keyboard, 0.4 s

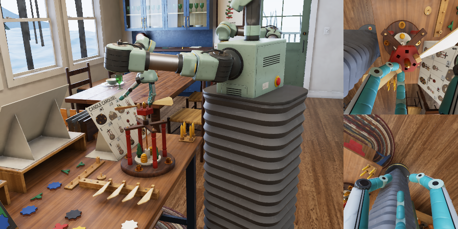R 293 316 1814, 0 100 0, 96 0 -29, 44, tips 0 -30 146, 26 15 147, -26 15 147. L -117 357 1350, -1 100 2, -98 -1 -18, 80, tips 0 118 121, 11 -6 148, -11 -6 148. Base. Camera 672, -1 30 95, 100 3 0

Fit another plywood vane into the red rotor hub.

L> f3 x15
